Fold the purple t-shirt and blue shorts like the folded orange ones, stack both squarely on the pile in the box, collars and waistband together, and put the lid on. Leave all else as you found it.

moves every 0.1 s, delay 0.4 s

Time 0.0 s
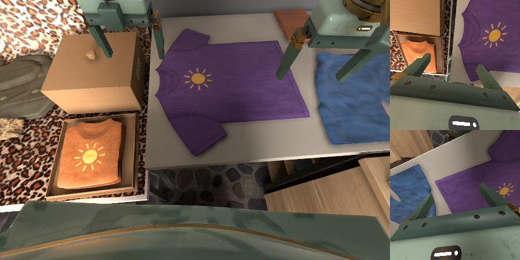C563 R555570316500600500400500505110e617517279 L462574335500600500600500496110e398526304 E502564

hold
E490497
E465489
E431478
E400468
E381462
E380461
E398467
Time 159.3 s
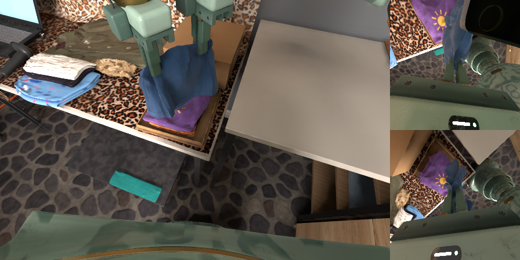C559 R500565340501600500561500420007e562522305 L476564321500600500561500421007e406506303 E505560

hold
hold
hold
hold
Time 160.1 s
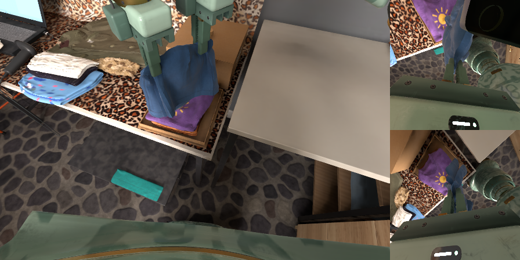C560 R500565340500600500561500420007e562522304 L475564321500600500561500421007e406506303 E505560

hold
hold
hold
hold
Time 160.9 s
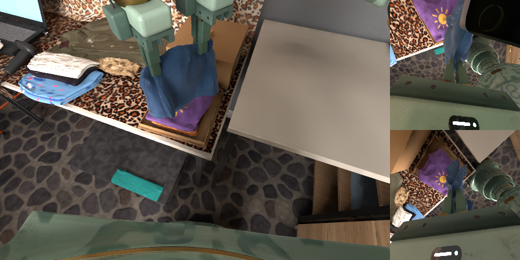C559 R500565340500600500561500420007e562522305 L475564321500600500561500421007e406506303 E505560

hold
hold
hold
R500499501501502500500 L500500502501502500500
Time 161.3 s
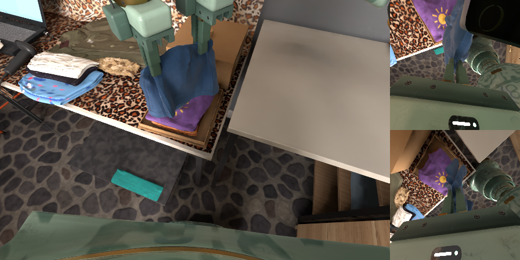C559 R500565340500600500561500420007e562522305 L475564321500600500561500421007e406506303 E505560

R501499503501504500500 L499500505501504500500
R501500504501504500500 L498499507501505500500
R501500504502504500500 L498499508502504499500
R502499505502505500500 L499500509502504499500
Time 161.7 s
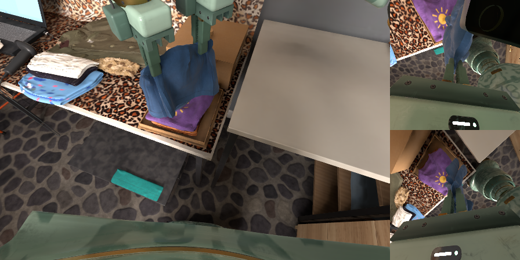C559 R500565340500600500560500420007e562522305 L475564321500600500560500420007e406506304 E505560

R502499505502505499500 L499500510502505500500
R502500506502505499500 L499499511502506500500
R502500507503506499500 L498500512503506500500
R501500507503506500500 L497500513503506499500
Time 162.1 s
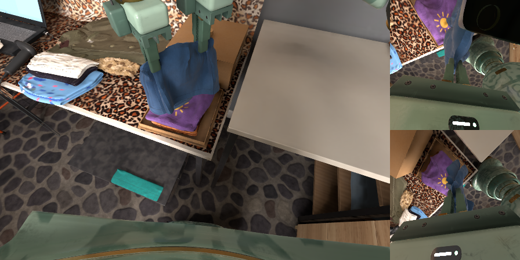C559 R501565342500600502554502416007e562522305 L475564325501600502554501416007e405508304 E505560

R501500507503507500500 L498500514503507499500
R502501507503507500500 L498500515503507500500
R502501508503508499500 L499501515503508500500
R502501509503508499500 L499501516503508500500
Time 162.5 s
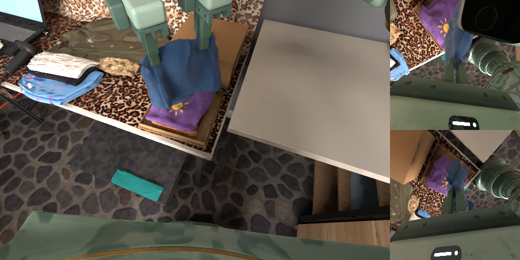C559 R502565345502600506546504411007e561522305 L474564331502600506546504411007e405510305 E505560

R501502509503508500500 L498502517503508500500
R501502509504509500500 L498502518504508500500
R502502509504509500500 L499502518504509500500
R502503509504509500500 L499502518504509500500
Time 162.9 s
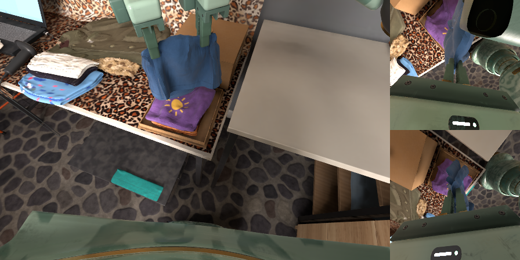C559 R502566349503599509536508407007e560523305 L473565338503600509536507407007e405514306 E505560

R501503509504509500500 L499503519504509500500
R501503509504509501500 L499504519504509500500
R501504509504509501500 L499503519505510500500
R501504510504509501500 L499504519505510501500
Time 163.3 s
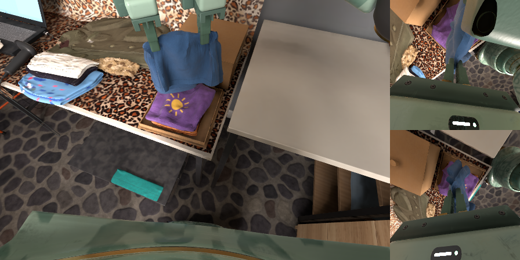C559 R503567353505599514523513404007e559524305 L473566346504599514523512404007e406518308 E505560

R500504510504510500500 L500504519504509501500
R500505509504510500500 L500505519504509501500
R500505509504509501500 L500505519505509501500
R500505509504508501500 L500505518505509501500
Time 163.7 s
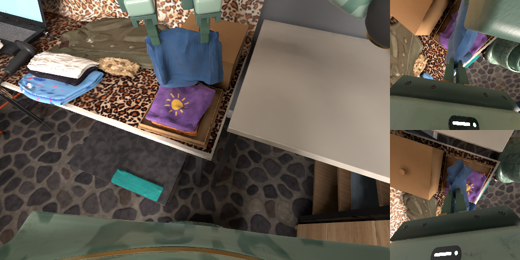C559 R503569357506598519510518402007e558526305 L472568354506598519509518402007e407522309 E505560

R500505508504509501500 L500505518504509501500
R500505508504509501500 L500505518504508501500
R499506508504508501500 L500505517504508501500
R499506508504508501500 L501505517505508501500
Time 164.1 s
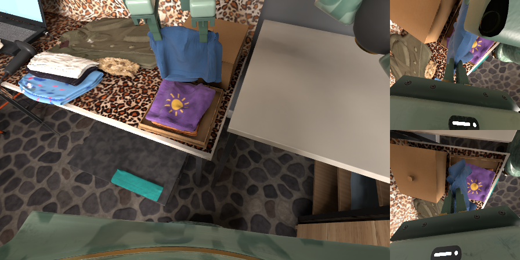C560 R503572361508597523497524403007e556528306 L472571363507597523496524403007e409527311 E505560

R499505508504508502500e497501500 L501505516504508501500
R500505508503507502500 L501505515504507501500
R500505507503507501500 L501505515504507501500
R499505506503507501500 L500505514504506502500
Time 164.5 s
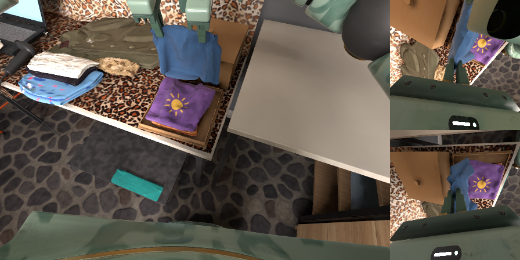C560 R503575365509596528484529406007e554531306 L472574371509596527484529406007e411531312 E505560

R499505506503506501500 L501505512504505502500
R500505507503503500500e496500500 L501504510503504501500
R500504507503501500500e497498500 L500504509502502500500
R499503507 L499504507502500499500
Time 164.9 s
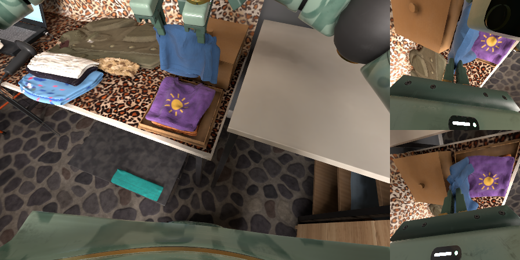C560 R502577369510595531474533409007e552532306 L473576378510595531474532409007e414534313 E505560

R500504506502500500500 L500504506502500499500
R500503505 L500503506502500500500
R501502505501501499500 L500502505502500500500
hold
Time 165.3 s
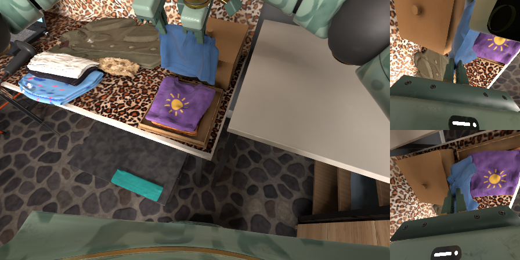C560 R502580372511593534471536411007e551532306 L473579382511594533471535411007e416536314 E505560

R499500500501500500500
R500499499 L500499499
hold
hold
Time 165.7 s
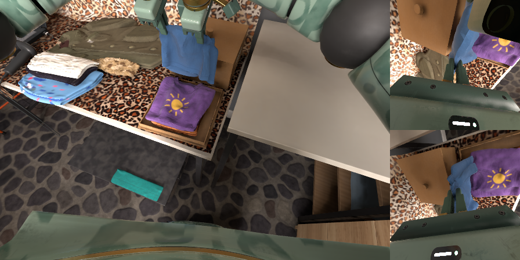C560 R502581374512593535471537412007e549533306 L473580384511593535471537412007e417538314 E505560

hold
hold
hold
hold
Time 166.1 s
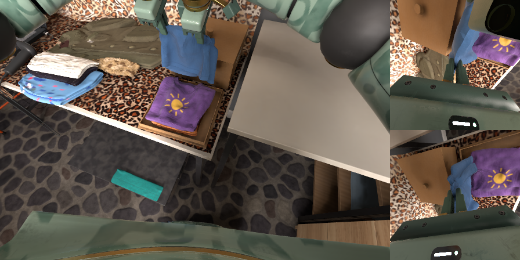C560 R502581374511593536471538412007e549533306 L473580384511593535471537412007e416538314 E505560

hold
hold
hold
hold
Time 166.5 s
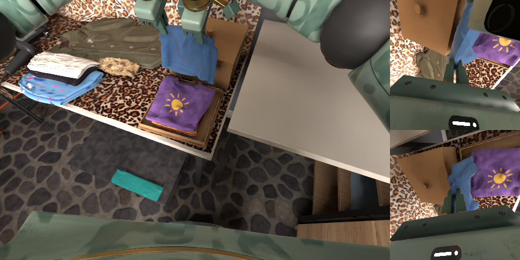C560 R502581374511593536471538412007e549533306 L473580384511593535471537412007e416538314 E505560

hold
hold
hold
hold
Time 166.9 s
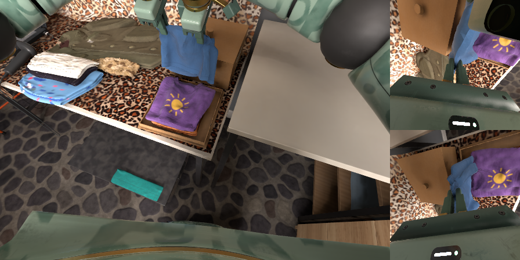C560 R502581374511593536471538412007e549533306 L473580384511593535471537412007e416538314 E505560

hold
hold
hold
R500502500 L500502500
